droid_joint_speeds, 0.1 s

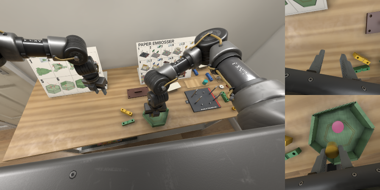R joints 85 11 -115 123 -70 -19 19, 353 -107 71, 0 0 -100, 0 -100 0, 30. L joints 97 24 -114 103 -68 1 150, 506 188 146, 0 0 -100, -31 -95 0, 40. Torso joints 862. Base. Camera 118 -9 684, 53 -7 -85, -14 -99 0

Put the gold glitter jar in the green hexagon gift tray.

[-0.27, 0.01, -0.10, -0.26, 0.11, -0.21, -0.26, 0.77, 0.00, 0.01, 0.00, 0.02, 0.00, -0.01, 0.01, 0.64, 0.000, 0.000, 0.000, 0.00]
